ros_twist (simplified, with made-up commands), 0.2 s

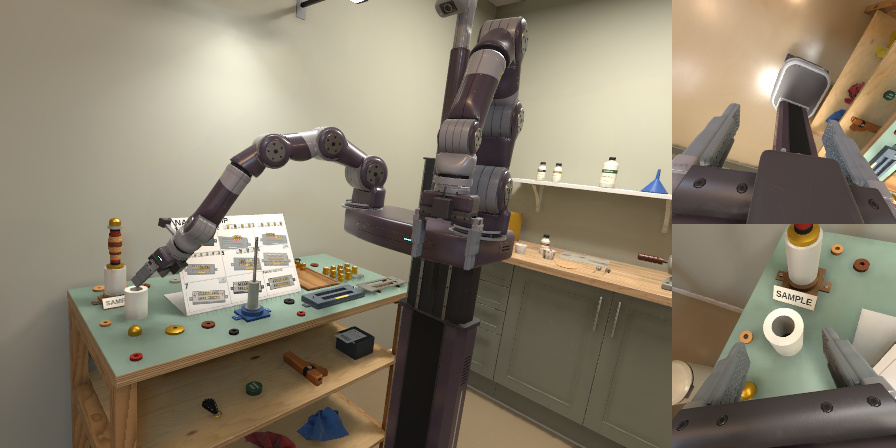R 592 -459 988, 34 -61 -71, -87 -50 1, 80. L 275 232 1193, -1 0 -100, 20 -98 0, 94. Base. Camera 915 606 1363, -68 -72 -18, -74 67 10

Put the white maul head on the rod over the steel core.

right_twist: {linear: {x: 0.063, y: -0.131, z: -0.053}, angular: {x: -0.13, y: -0.08, z: 0.08}}
right_gripper: {position: 0.080}
left_twist: {linear: {x: 0.000, y: -0.002, z: 0.000}, angular: {x: 0.00, y: 0.00, z: 0.00}}
left_gripper: {position: 0.094}
cmd_vel: {linear: {x: 0.000, y: 0.000}, angular: {z: 0.00}}
